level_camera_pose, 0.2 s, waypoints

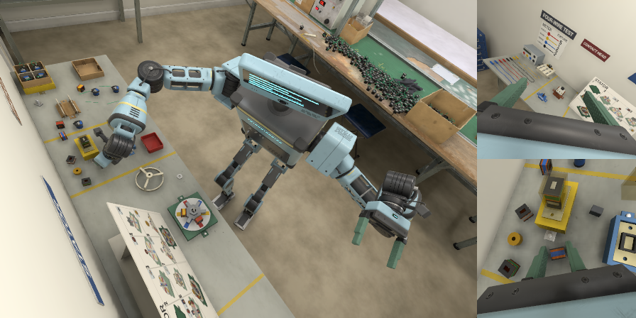R -343 943 591, -49 84 23, 41 0 91, 35. L 503 580 184, -43 32 -84, -90 -22 38, 110. Base. Camera 968, 19 79 58, 97 -23 0
R414736398451584523541500591035 L626645296457532416410478538110 B500500500

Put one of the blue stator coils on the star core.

R414736398451584523541500591000
